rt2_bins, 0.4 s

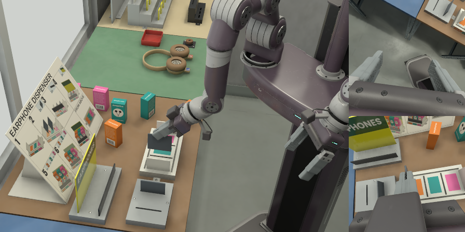R 438 -229 990, 50 -50 -71, -71 -70 -1, 3. L 328 205 1164, 38 -21 -90, -48 -88 0, 94. Base. Camera 1106 651 1958, -50 -60 -63, -79 61 5

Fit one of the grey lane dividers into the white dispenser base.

0 80 79 103 128 128 128 255 128 128 128 128 128 128 0 128 128 128
